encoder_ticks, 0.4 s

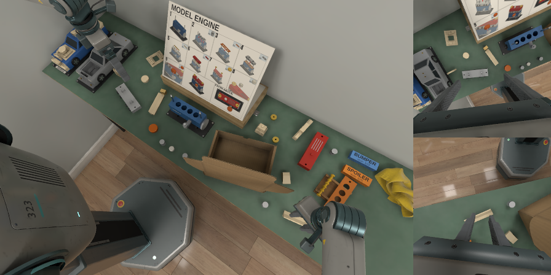R joints 74 62 -90 94 -97 78 -143, 576 -452 914, -4 1 -100, 9 100 0, 40. L joints 98 71 -93 135 -85 91 -117, 422 347 1093, 0 0 -100, 0 -100 0, 128. Torso joints 805. Base. Camera 387 -279 1698, 17 31 -94, 77 -63 -7
2889,2752,1027,3112,945,2939,426,40,3159,2858,993,3579,1078,3086,722,128,805,0,0,2048

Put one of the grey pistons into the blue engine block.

2855,2801,1024,3341,794,2854,507,40,3158,2856,993,3578,1077,3086,722,128,805,0,0,2048
